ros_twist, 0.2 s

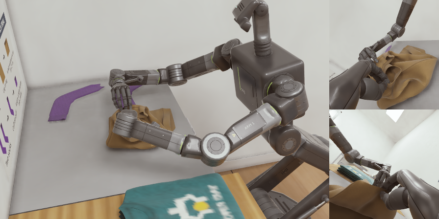R 560 -160 926, 5 79 -61, 4 61 79, 0, tips 17 50 120, 24 61 127, 5 58 126, -13 51 122, -27 52 109. L 576 -32 899, -1 -43 -90, 29 86 -41, 0, tips 15 -52 119, 23 -56 125, 5 -56 124, -13 -52 121, -27 -53 109. Base. Camera 789 1277 1746, -22 -84 -50, -96 29 -5

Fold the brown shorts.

right_twist: {linear: {x: 0.000, y: 0.000, z: 0.000}, angular: {x: 0.00, y: 0.00, z: 0.00}}
right_gripper: {position: 0.000}
right_thumb: {thumb_x: 0.000, thumb_y: 0.000, thumb_z: 0.000}
right_index: {index_x: 0.000, index_y: 0.000, index_z: 0.000}
right_middle: {middle_x: 0.000, middle_y: 0.000, middle_z: 0.000}
right_ring: {ring_x: 0.000, ring_y: 0.000, ring_z: 0.000}
right_little: {little_x: 0.000, little_y: 0.000, little_z: 0.000}
left_twist: {linear: {x: 0.016, y: -0.004, z: 0.084}, angular: {x: 0.22, y: 0.03, z: 0.20}}
left_gripper: {position: 0.000}
left_thumb: {thumb_x: 0.000, thumb_y: 0.000, thumb_z: 0.000}
left_index: {index_x: 0.000, index_y: 0.000, index_z: 0.000}
left_middle: {middle_x: 0.000, middle_y: 0.000, middle_z: 0.000}
left_ring: {ring_x: 0.000, ring_y: 0.000, ring_z: 0.000}
left_little: {little_x: 0.000, little_y: 0.000, little_z: 0.000}
cmd_vel: {linear: {x: 0.000, y: 0.000}, angular: {z: 0.00}}
